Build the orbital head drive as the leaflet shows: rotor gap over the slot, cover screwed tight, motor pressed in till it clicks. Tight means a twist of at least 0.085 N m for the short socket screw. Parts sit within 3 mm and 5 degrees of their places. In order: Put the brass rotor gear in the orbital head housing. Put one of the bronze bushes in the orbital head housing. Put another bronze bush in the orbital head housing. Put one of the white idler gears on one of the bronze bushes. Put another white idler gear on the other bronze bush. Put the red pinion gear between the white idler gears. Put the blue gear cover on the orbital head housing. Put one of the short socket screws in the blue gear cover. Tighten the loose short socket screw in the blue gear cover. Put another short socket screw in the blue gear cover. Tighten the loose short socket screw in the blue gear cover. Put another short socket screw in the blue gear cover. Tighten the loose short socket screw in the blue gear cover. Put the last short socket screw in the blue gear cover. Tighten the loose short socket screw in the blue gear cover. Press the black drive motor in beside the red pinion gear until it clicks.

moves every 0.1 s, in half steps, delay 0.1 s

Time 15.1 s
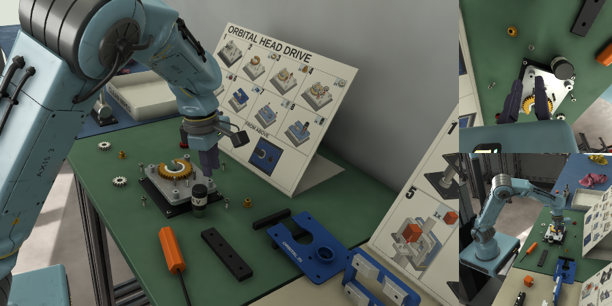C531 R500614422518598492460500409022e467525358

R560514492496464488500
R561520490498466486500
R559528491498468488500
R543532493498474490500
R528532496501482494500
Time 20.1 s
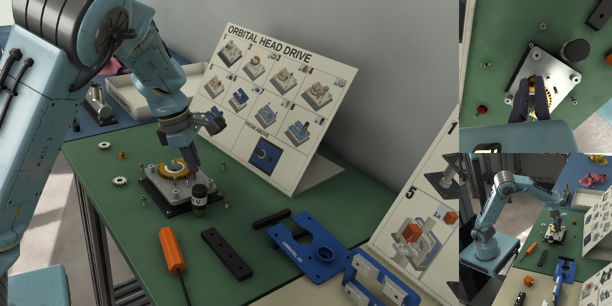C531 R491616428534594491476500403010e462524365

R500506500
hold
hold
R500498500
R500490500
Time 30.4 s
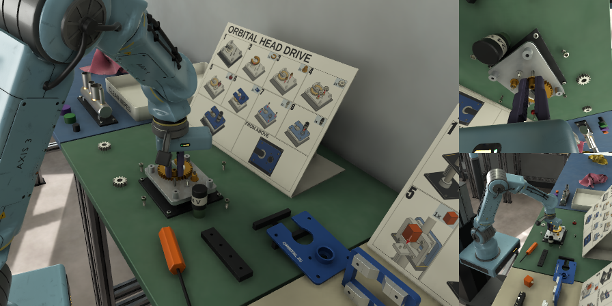C531 R479616422501600500402501478011e458520357

R500510500
R500508500
hold
hold
hold
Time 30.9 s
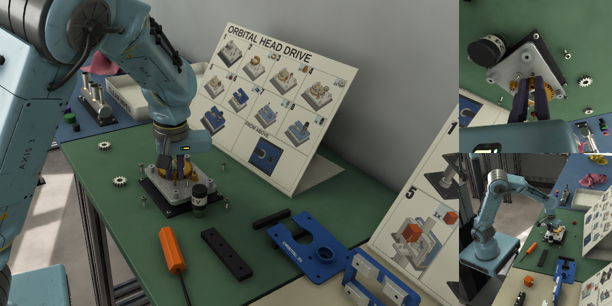C531 R479618422501600500402501478011e459521358

R500508498
R500518498
R500522500
R500522500
hold
R500504498
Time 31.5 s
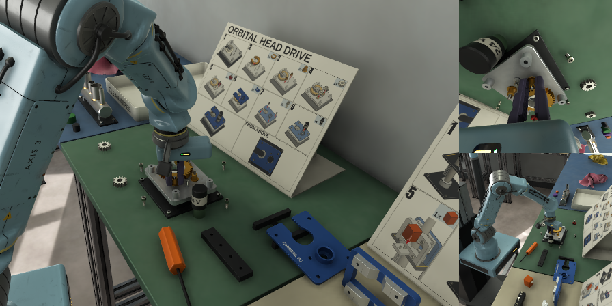C531 R479622422501600500402501478011e462522359

hold
hold
R498500500498500500510
R498500500498500500504
R500500500500500500500
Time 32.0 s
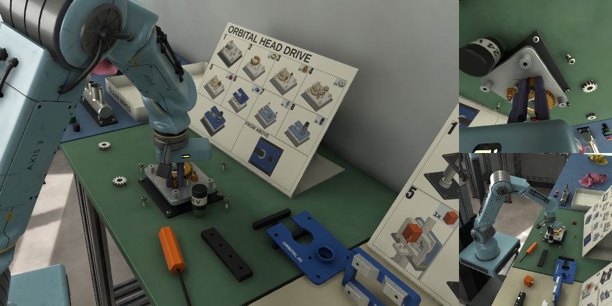C531 R479623422501600499402501478014e462522360

hold
hold
R500500500
hold
hold
R498490500e501498492
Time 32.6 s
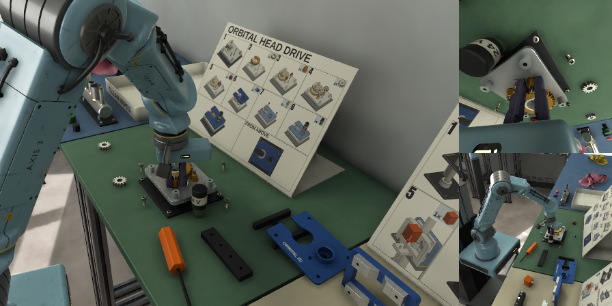C531 R479623422501600499402501478015e462522360

R494476501
R488456502500502500500
R475442508500504500500
R444458519500508500500
R414488530500510500524
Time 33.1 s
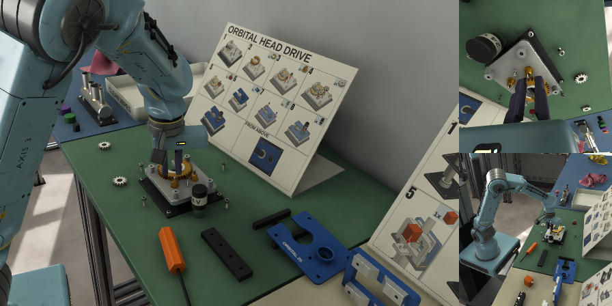C531 R476614423501600499402501480015e457520357

R402510534500510502500
R402522532500510502500
R411536528500510500500
R421548525498510500500
R450550516
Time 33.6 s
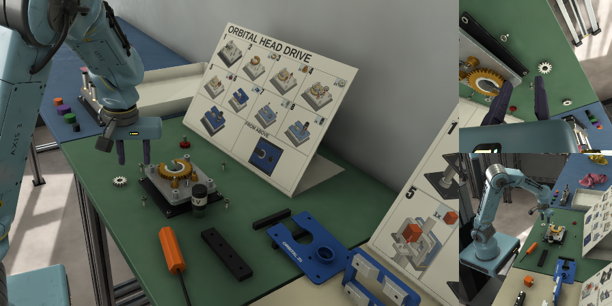C531 R452617430501600499401501489039e450519364

R481544507500504502500
R496528503
hold
hold
R500500498
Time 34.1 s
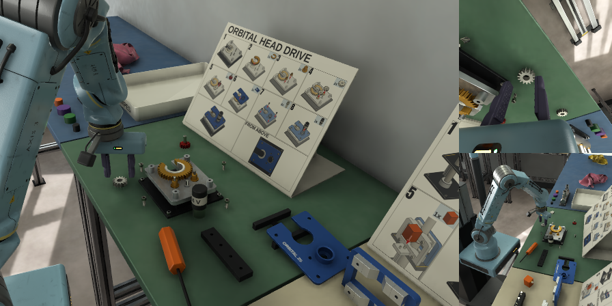C531 R445626433500600499400500493039e452522371

hold
R500500500
R500502502
R500516500
R498528500
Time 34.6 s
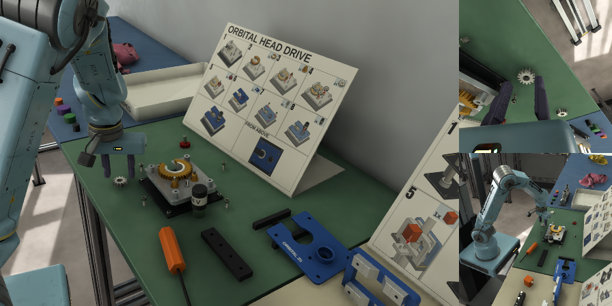C531 R445626433500600499400500492039e452522371

R500528500
R502520502
R504510499
hold
hold
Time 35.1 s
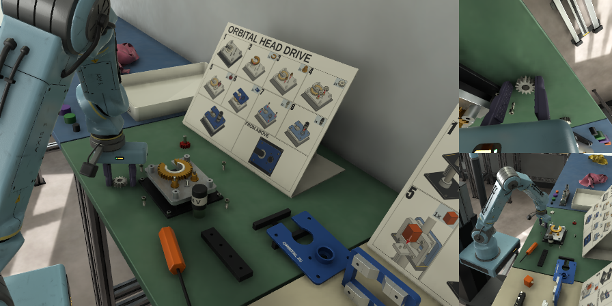C531 R446632433500600499400500492039e454524375

R500500500500500500497
hold
R500500500500498500461
hold
hold
hold
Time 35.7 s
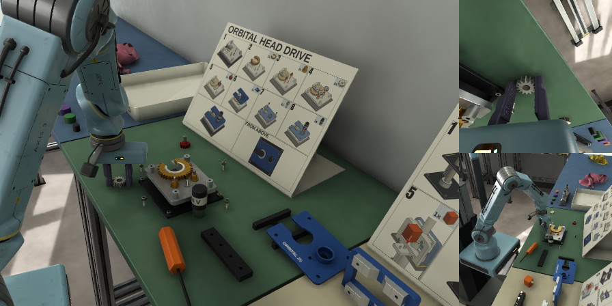C531 R446632433500600499400500492031e454524375

hold
hold
R504480499500504500500
R514458496500506500500
R540442485500512498500
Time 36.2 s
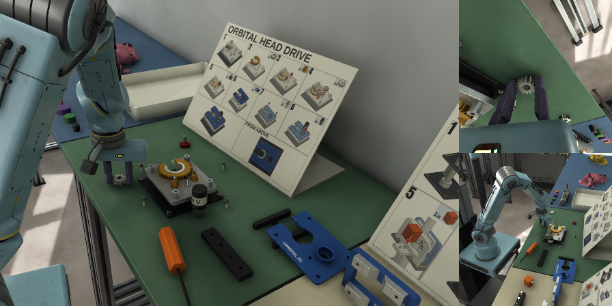C531 R446629433500600499400500493030e454523374

R566436479500520500500
R581440473500524500500
R591446471500526500500
R592460469500526500500
R586478470500522500500
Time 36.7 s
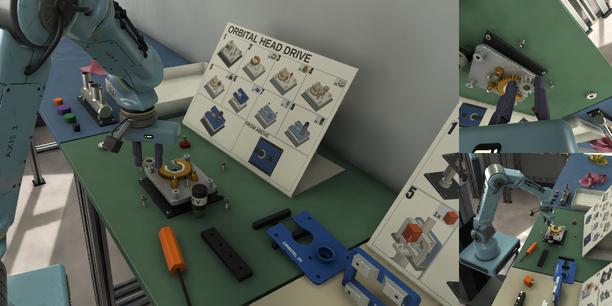C531 R466613426500600499401500514030e450518361

R560508480500516500500e529508491
R527532492498508500500
R508528499
R500512500500502498500
hold
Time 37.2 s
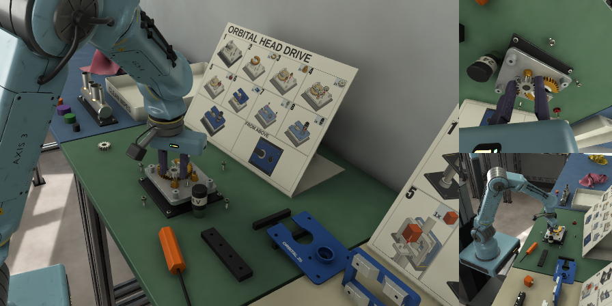C531 R477616423500600499403500523030e456520359

hold
hold
R500502500
R502504500500500502500
R502506500
R500506502
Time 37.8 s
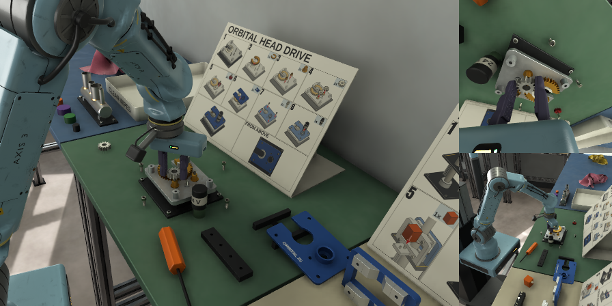C531 R477617423500600499403500524030e456520359

R498510500
R500514500
R500516500
R500512500
R500508500
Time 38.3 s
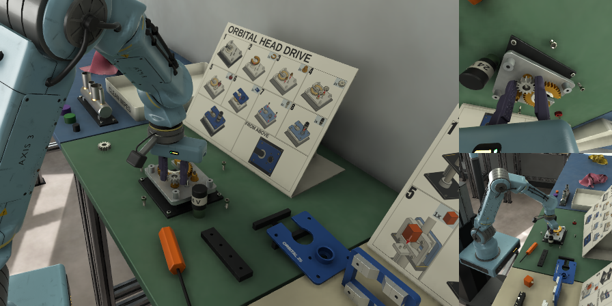C531 R477620423499600499403500524030e458521360

R500506500
R500504500
R500502500
hold
hold
R500506500
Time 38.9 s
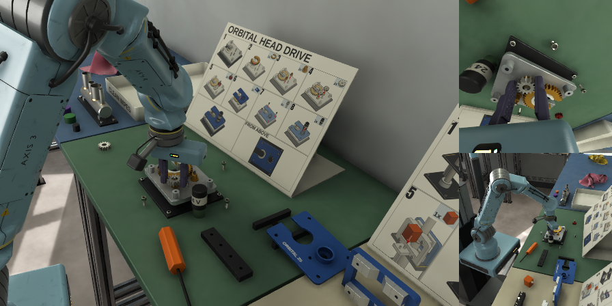C531 R477621423500600499403500524030e459521361

R500510500
R500508500
hold
hold
R500500500500498500510
R500500500500498500504
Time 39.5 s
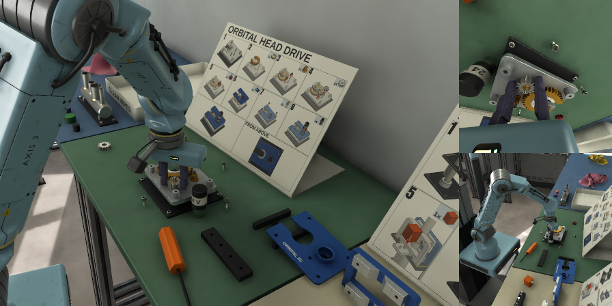C531 R477623423500600499403500524030e459522362

hold
hold
hold
hold
R498490500
R494480503498498500500
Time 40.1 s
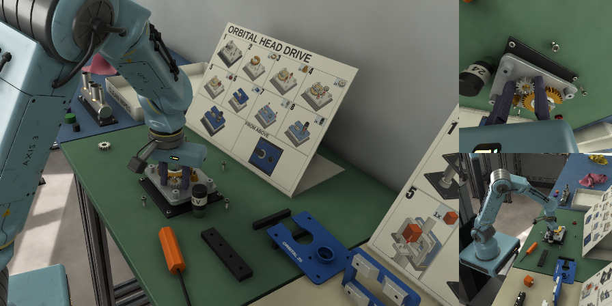C531 R477622423499600499403500523035e459522362

R486466512496478501500
R476460526494456501500
R464470538490438500500
R455486548488424500505
R454496552488418498500
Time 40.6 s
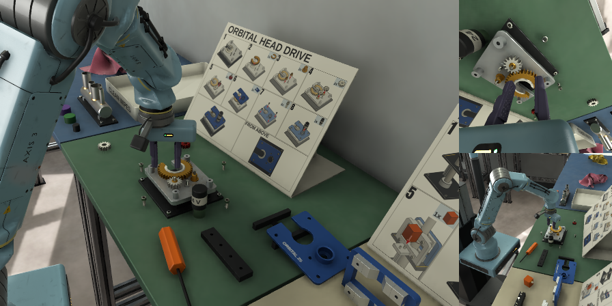C531 R470614429501600493401500487035e457521363

R455500550489416496500
R459502545489420494500
R463502544491420493500
R463502544492418491500
R465502544494418489500e497516535
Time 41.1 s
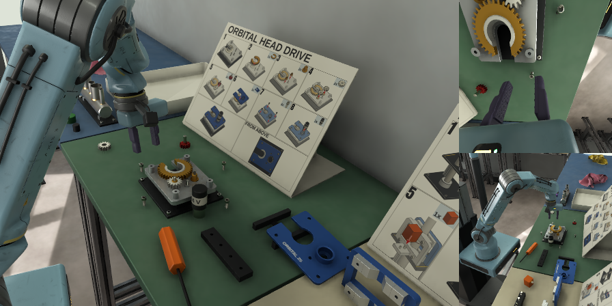C531 R459614442514598488438499421040e459526375

R463502546496418488500
R463502546496418488500
R461502549498418488500
R462502551500418488500
R460506553504418489500
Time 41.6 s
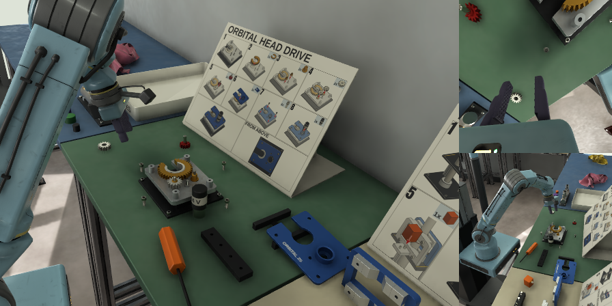C531 R449615455530595502511499401040e457529384

R456510554506420489500
R456522554506422489500e508518525
R457534549507426491500
R471540533507442495500
R486538514506464497500
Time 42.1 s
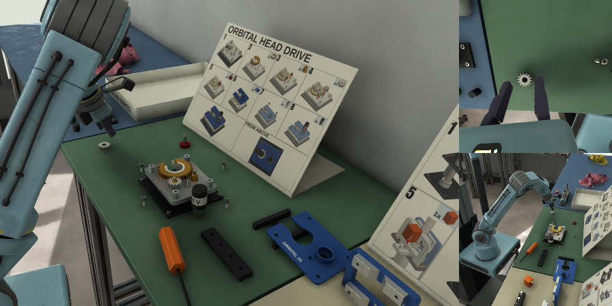C531 R437621468528592528574499432040e457533391

R497524505504482499500
R500510502
R502502498
hold
hold
